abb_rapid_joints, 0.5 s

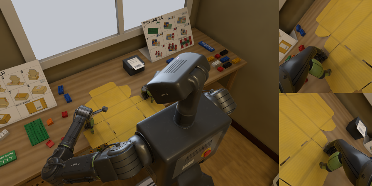R joints 29 32 -34 100 32 -83 25, 483 -193 20, -22 -3 -97, 96 17 -22, 40, tips 15 19 125, 21 74 125, 4 74 125, -12 75 122, -28 77 109. L joints 44 45 -60 101 44 -73 40, 476 202 22, -23 5 -97, -96 17 24, 40, tips 15 -20 124, 21 -74 125, 4 -75 126, -12 -75 122, -28 -77 109. Torso joints 406. Base. Camera -264 360 1082, 57 -37 -73, -55 -84 0
T_ROB_R: MoveAbsJ [28.6,31.6,-34.1,100.2,32.5,-83.5,25.4], vmax, fine, tool0;
T_ROB_R: g_MoveTo 40.0;
T_ROB_R: Set_thumb [15.1,18.9,124.6];
T_ROB_R: Set_index [20.8,74.0,125.4];
T_ROB_R: Set_middle [3.7,74.0,125.1];
T_ROB_R: Set_ring [-12.2,74.9,121.6];
T_ROB_R: Set_little [-27.9,77.3,108.9];
T_ROB_L: MoveAbsJ [44.4,44.7,-59.7,101.4,44.2,-73.2,39.6], vmax, fine, tool0;
T_ROB_L: g_MoveTo 39.8;
T_ROB_L: Set_thumb [14.5,-19.6,124.3];
T_ROB_L: Set_index [21.0,-74.0,125.5];
T_ROB_L: Set_middle [4.1,-74.9,125.8];
T_ROB_L: Set_ring [-12.4,-74.8,121.7];
T_ROB_L: Set_little [-27.7,-77.2,109.2];
Set_torso [406.1];
Set_base [0.0,0.0,0.0];

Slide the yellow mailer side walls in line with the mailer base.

T_ROB_R: MoveAbsJ [31.0,30.3,-34.2,100.8,32.6,-86.4,26.3], vmax, fine, tool0;
T_ROB_R: g_MoveTo 54.8;
T_ROB_R: Set_thumb [15.1,11.0,124.6];
T_ROB_R: Set_index [21.7,83.4,125.5];
T_ROB_R: Set_middle [3.6,83.0,125.1];
T_ROB_R: Set_ring [-12.2,83.9,121.6];
T_ROB_R: Set_little [-26.9,85.3,108.9];
T_ROB_L: MoveAbsJ [46.9,43.6,-57.5,99.1,48.7,-76.3,40.2], vmax, fine, tool0;
T_ROB_L: g_MoveTo 66.3;
T_ROB_L: Set_thumb [14.5,-1.6,124.3];
T_ROB_L: Set_index [21.3,-92.1,125.7];
T_ROB_L: Set_middle [4.1,-91.9,125.8];
T_ROB_L: Set_ring [-12.4,-90.8,121.7];
T_ROB_L: Set_little [-27.7,-93.2,107.2];
